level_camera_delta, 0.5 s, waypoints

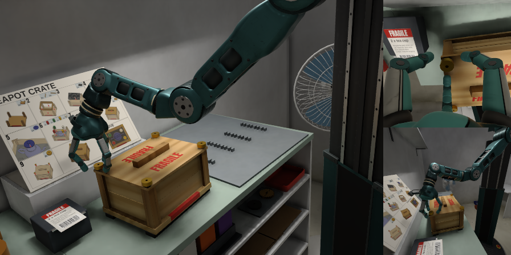R -319 441 890, 0 100 0, 96 0 28, 59, tips 0 -38 153, 33 19 153, -33 19 153. Base. Camera 619, -4 37 93, 99 11 0

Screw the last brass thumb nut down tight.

R504465498500500500501t500500500i500500500m500500500 B500500500
